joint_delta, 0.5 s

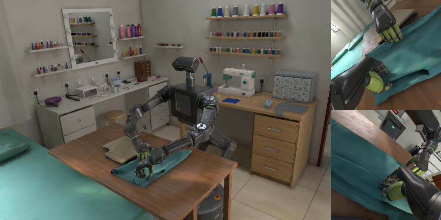R joints 71 7 -74 64 93 -63 -42, 516 98 804, 0 3 -100, -2 100 3, 0, tips 17 36 124, 24 51 126, 4 51 125, -12 47 122, -28 49 109. L joints 76 35 -77 43 118 -74 -79, 605 253 800, 1 -6 -100, -19 98 -6, 21, tips 15 -29 125, 21 -66 125, 4 -65 125, -12 -66 121, -28 -67 109. Torso joints 323. Base. Camera 1264 1335 1644, -57 -75 -34, -79 62 -5

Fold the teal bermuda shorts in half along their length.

Rt502529486i496484492m500492496r500500500l500500500 L500497500503498503505483t500491500i500508500m500511500r500510500l500510500 B500500500
